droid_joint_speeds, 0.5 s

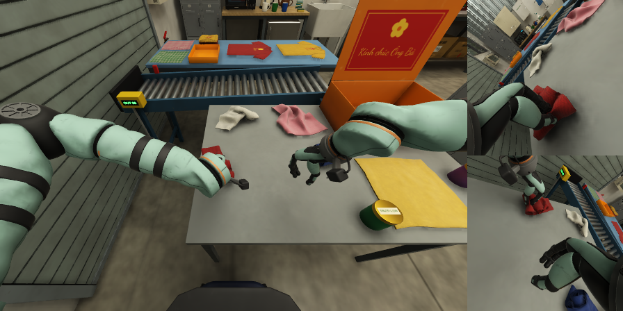R joints 128 82 -115 132 -107 55 -154, 437 -185 110, -22 -14 -97, 79 55 -26, 26, tips 12 20 104, 17 59 105, 3 59 105. L joints 102 44 -94 121 73 -99 142, 498 42 34, 8 1 -100, -100 -3 -8, 1, tips 14 -28 106, 18 -42 105, 4 -41 105. Torso joints 149. Base. Head 0 36. Camera 213 -1 474, 64 0 -77, 0 -100 0

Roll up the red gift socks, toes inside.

[0.00, 0.00, 0.00, 0.00, 0.00, 0.00, 0.00, 0.68, 0.000, 0.000, 0.000, 0.000, 0.000, 0.000, 0.000, 0.000, 0.000, 0.13, 0.06, 0.18, -0.34, 0.74, 0.20, -0.52, 1.00, 0.000, 0.000, 0.000, 0.000, 0.000, 0.000, 0.000, 0.000, 0.000, 0.000, 0.000, 0.000, 0.000, 0.00, 0.00]
